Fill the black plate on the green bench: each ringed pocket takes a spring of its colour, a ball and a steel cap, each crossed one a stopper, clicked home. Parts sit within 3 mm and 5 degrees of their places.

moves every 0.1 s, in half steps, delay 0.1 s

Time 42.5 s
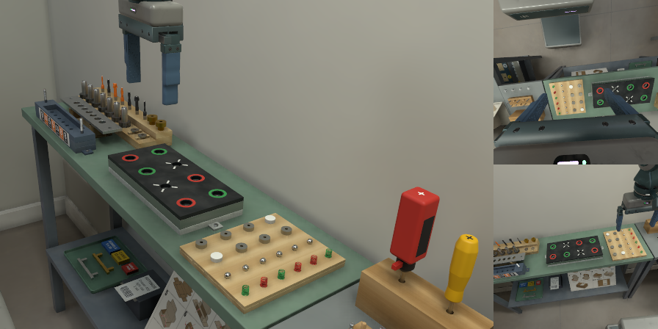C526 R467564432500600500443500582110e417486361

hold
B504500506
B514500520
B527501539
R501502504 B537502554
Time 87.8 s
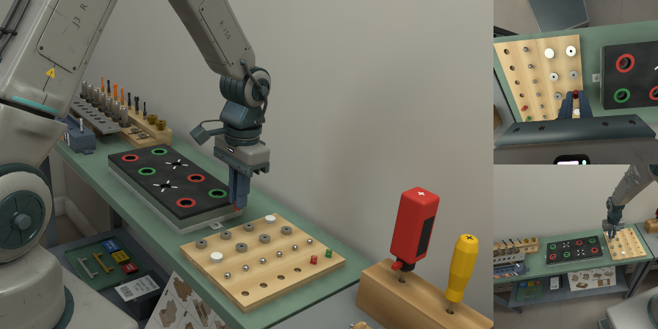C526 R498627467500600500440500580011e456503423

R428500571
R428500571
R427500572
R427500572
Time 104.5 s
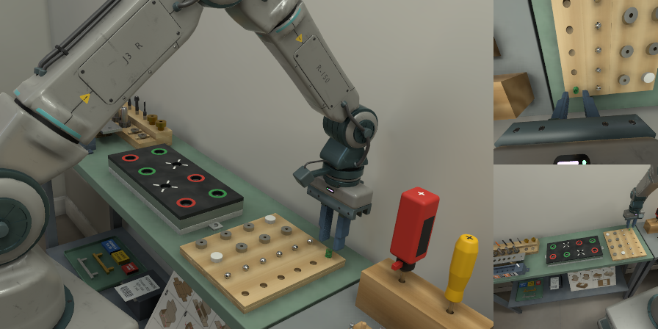C526 R545636447500600500441500580026e487517417

R500516500
R500522500
R500520500
R500516500
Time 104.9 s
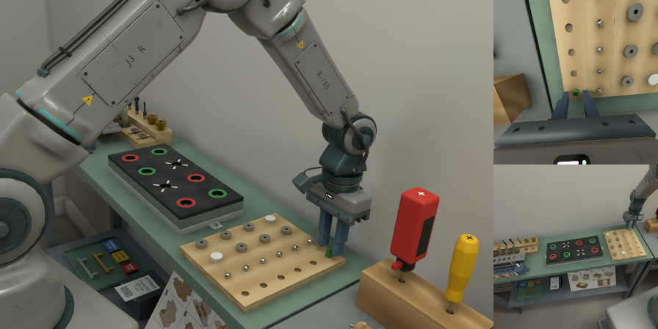C526 R545640447500600500441500580026e488520418

R500510500
hold
hold
R500498500500500500481
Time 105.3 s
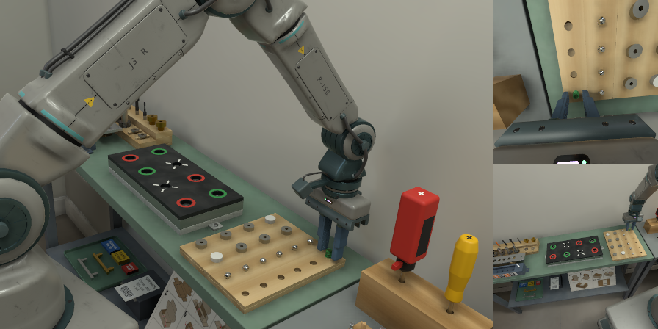C526 R545642447500600500441500580026e489520418

hold
R500500500
hold
hold
R500500500500500500496
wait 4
R500488500
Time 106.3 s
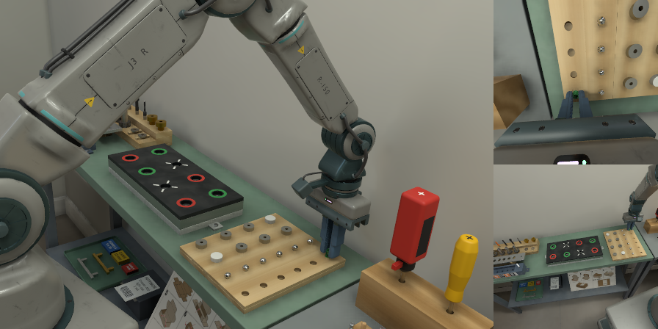C526 R545642447500600500441500580011e489520418

R497474502
R483460515
R466452532
R448450553
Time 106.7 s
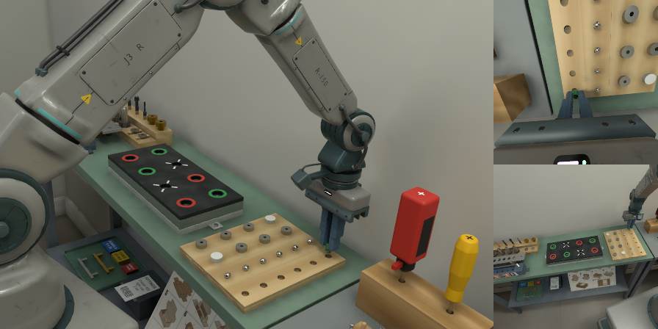C526 R543635449500600500441500580011e484516418

R434456565
R427472569
R428486571
R428496571
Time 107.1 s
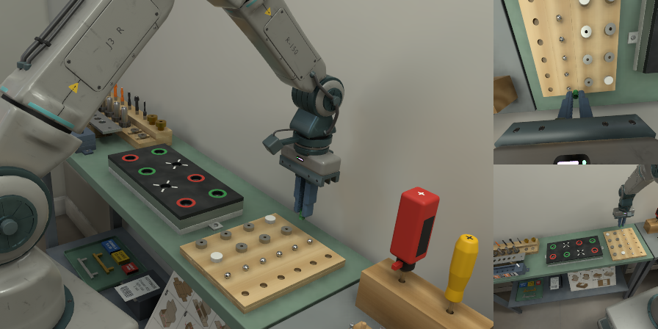C526 R529627463500600500441500580011e473511423

R427498572
R427500572
R428500571
R428500571
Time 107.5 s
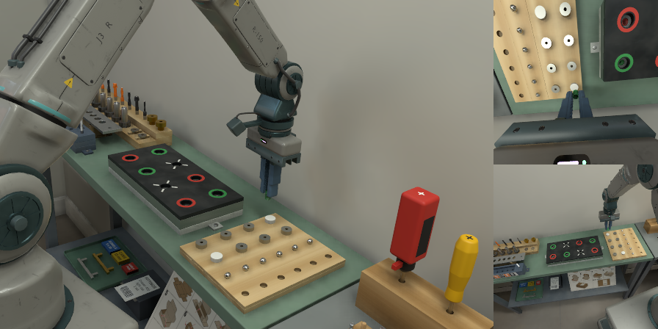C526 R513627479500600500441500580011e465512430

R428500571
R428500571
R428500571
R428500571
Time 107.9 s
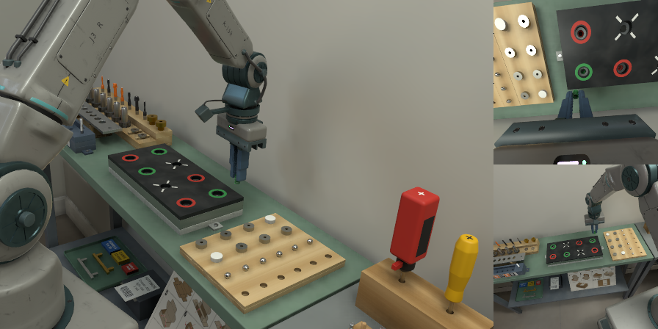C526 R497627495500600500441500580011e457514437

R428500571
R428500571
R428500571
R428500571
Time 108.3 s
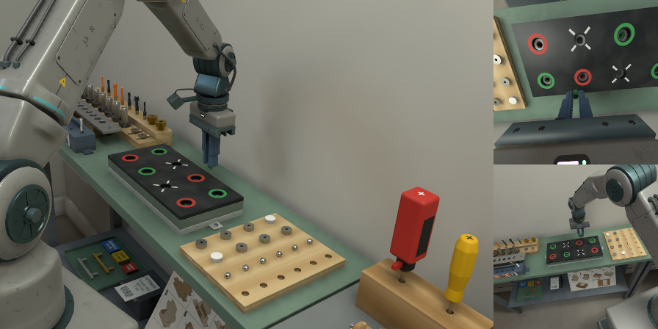C526 R481627510500600500441500581011e450519444

R429500573
R428498571
R428500571
R429502568
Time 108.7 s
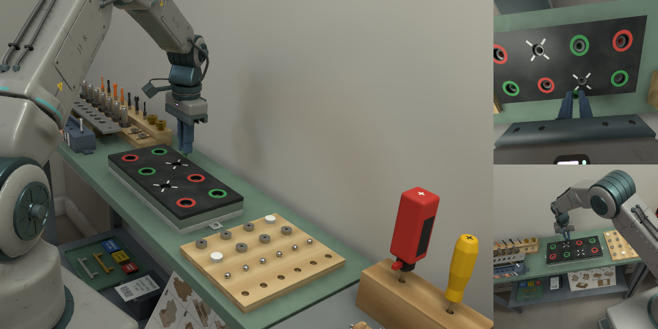C526 R466627526500600500441500580011e442527452

R436504564
R451508551
R465514535
R481516519
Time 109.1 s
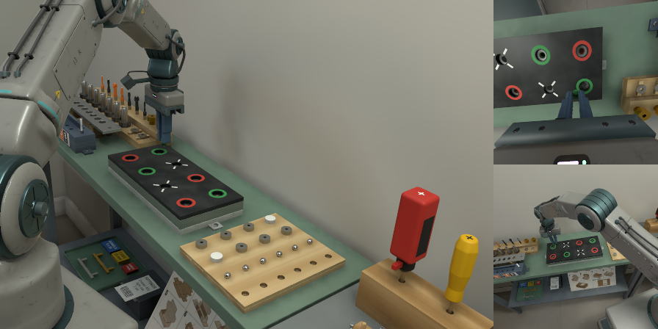C526 R453628539500600500441500581011e437537459

R492514507
R499508503
R500504500
hold
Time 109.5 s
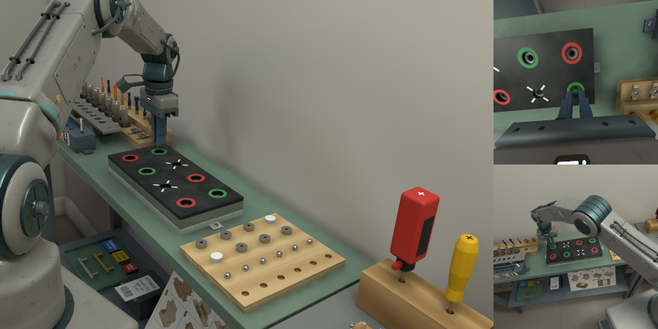C526 R452631541500600500441500581011e437538460

hold
hold
R500500500
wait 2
R500506500
R502514499
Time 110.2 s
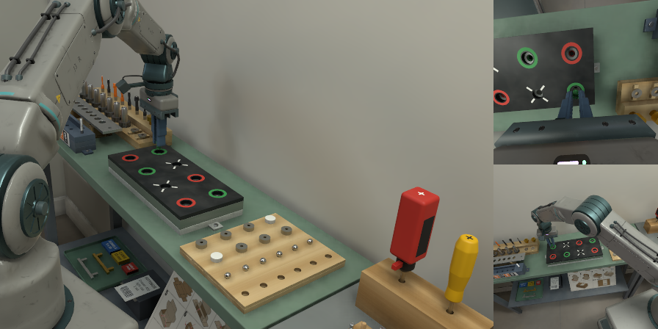C526 R452632540500600500441500581011e437539460

R502516499
R500514500
R500510500
R500508500
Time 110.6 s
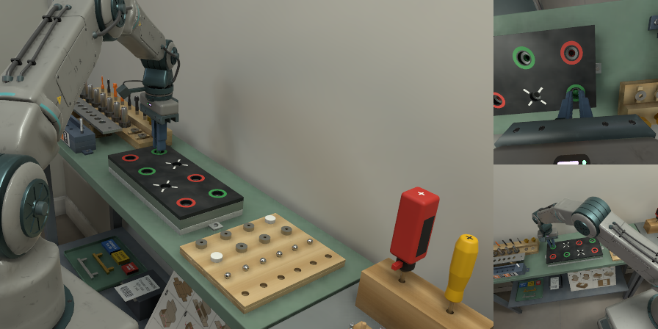C526 R452635540500600500441500581011e437540460

R500506500
R500504500
hold
hold
R500502500500500500515
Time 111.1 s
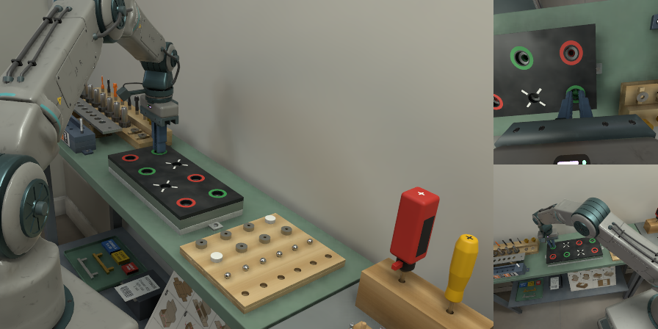C526 R452636540500600500441500581011e437541461

hold
hold
hold
hold
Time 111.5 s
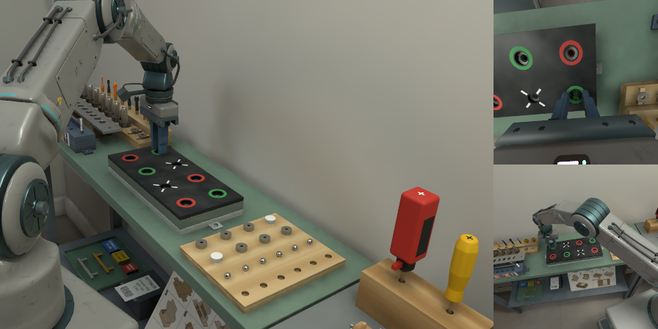C526 R452636540500600500441500581026e437541461

hold
R502498499500456500508
R502498499500412500500
R502500499500396500500
R500500500500396500500e516502500
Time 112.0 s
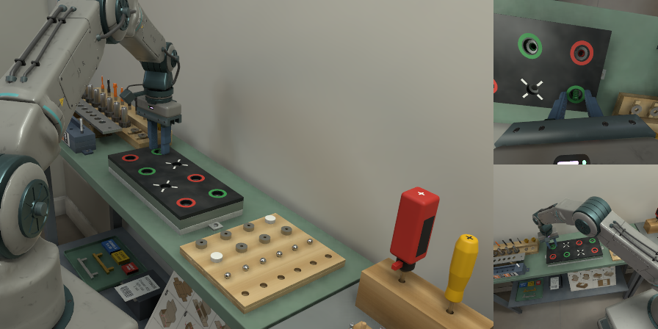C526 R452636540500600500413500549034e441540460

R500500500500396500500
R500500500500396500500
R502500499500396500500
R500500500500402500500
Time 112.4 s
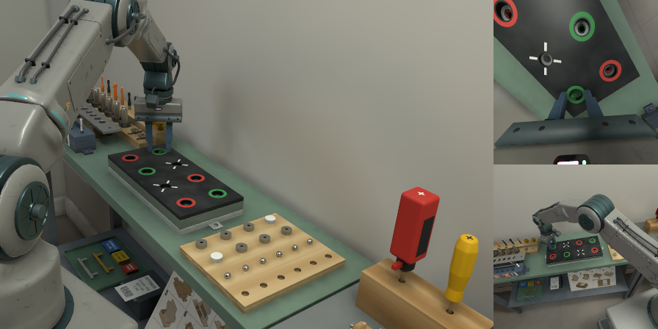C526 R452636540500600500404500474034e445541460

R500500500500440500500
R500500500500480500500
hold
hold
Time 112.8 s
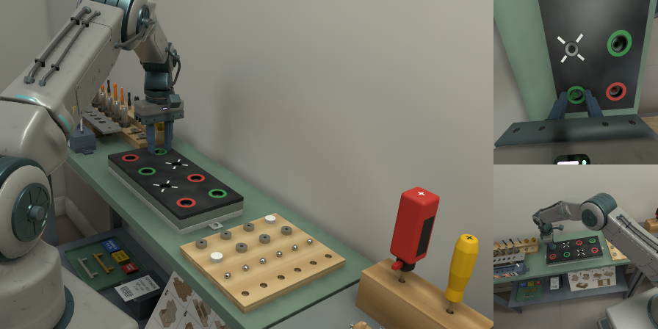C526 R452636540500600500420500441034e447541459

R500500500500500500492
R500502500500500500487
hold
R500500500500500500497
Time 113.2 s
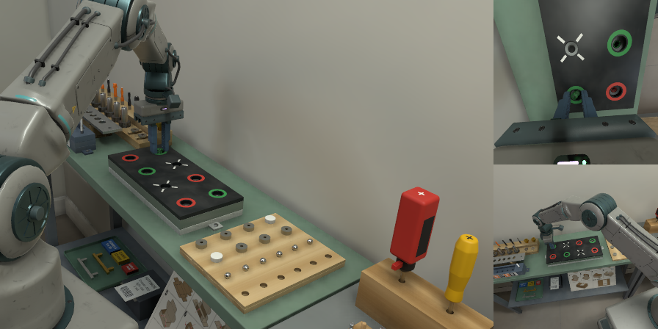C526 R452636540500600500420500441021e447541459

hold
R500500500500500500496
hold
hold
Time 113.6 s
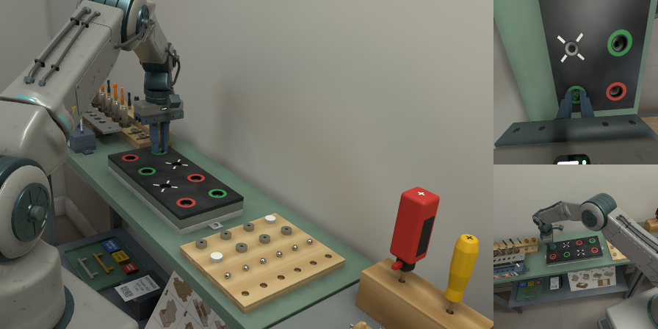C526 R452636541500600500420500440014e447541459

hold
hold
hold
R502500499500500500494
hold
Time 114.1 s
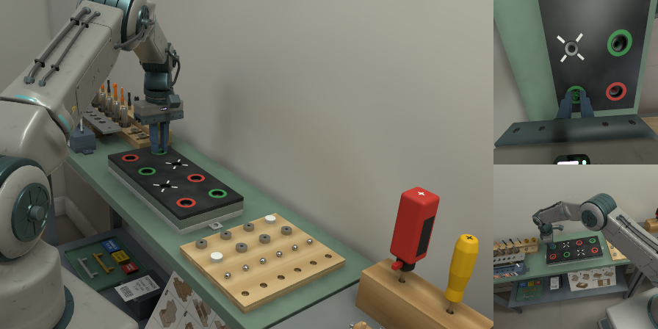C526 R452636541500600500420501440011e447541459

hold
hold
hold
hold
R500498500500500500503
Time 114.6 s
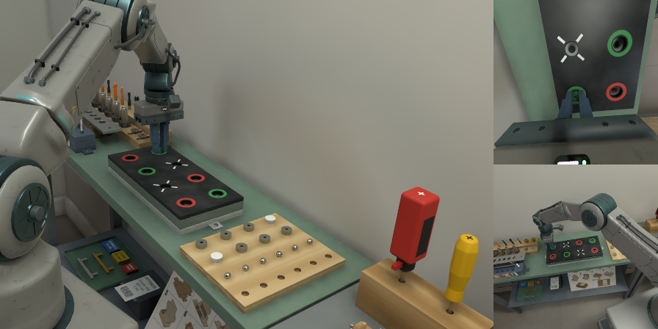C526 R452636540500600500420500440011e447541459

hold
R499500498
hold
hold
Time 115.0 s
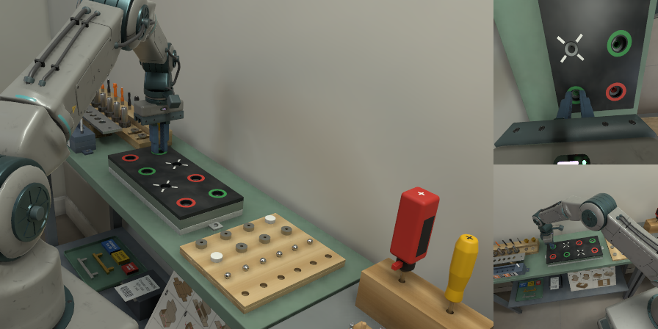C526 R452636540500600500420500440014e447541459

hold
R500492500
R502484496500502500500
R508478479500508500500
R518476456500516500512
